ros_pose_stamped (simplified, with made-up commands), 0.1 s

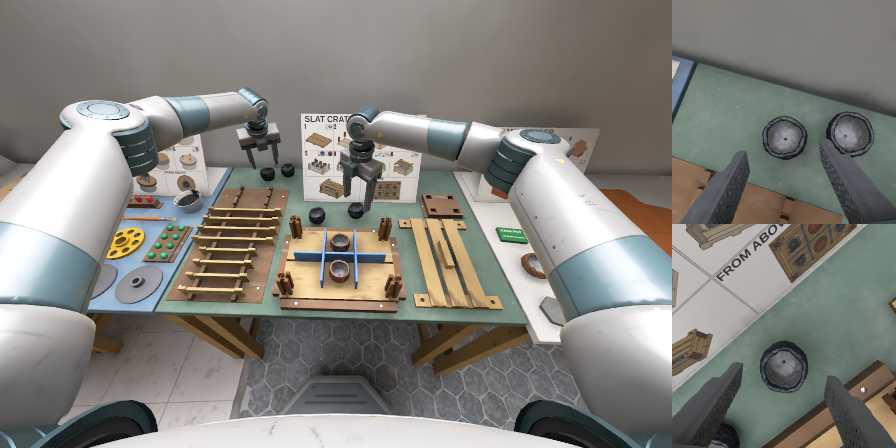R 689 -69 70, 0 0 -100, -76 -65 0, 84. L 877 273 92, 33 15 -93, 40 -92 -1, 72. Base. Head 0 49. Camera 136 1 586, 66 0 -75, 0 -100 0
right_pose: {position: {x: 0.6888, y: -0.0693, z: 0.0705}, orientation: {x: -0.907, y: 0.421, z: -0.002, w: 0.001}}
right_gripper: {position: 0.0838}
left_pose: {position: {x: 0.8767, y: 0.2727, z: 0.0916}, orientation: {x: -0.962, y: -0.199, z: -0.183, w: 0.041}}
left_gripper: {position: 0.0718}
base: {forward: 0.0000, left: 0.0000, turn_left: 0.000}
head: {pan: 0.000, tilt: 0.850}

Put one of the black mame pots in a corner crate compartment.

right_pose: {position: {x: 0.6887, y: -0.0696, z: 0.0708}, orientation: {x: -0.907, y: 0.421, z: -0.001, w: 0.001}}
left_pose: {position: {x: 0.8834, y: 0.2769, z: 0.0649}, orientation: {x: -0.963, y: -0.188, z: -0.188, w: 0.036}}
